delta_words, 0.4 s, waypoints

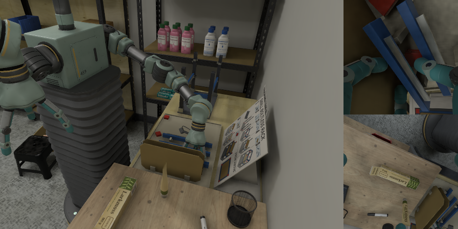R -345 364 444, 0 100 0, 39 0 92, 142, tips 0 -82 147, 71 41 147, -71 41 147. L 110 715 678, -12 93 -36, 28 38 88, 41, tips 0 29 147, 24 -14 146, -24 -14 146. Base. Camera 781, 2 57 82, 100 -3 0

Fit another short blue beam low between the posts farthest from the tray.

R right 0 tipaway 0t500500500m500500500 L right 0 tipaway 0 close 23t500490500i491505500m508505500 B500500500
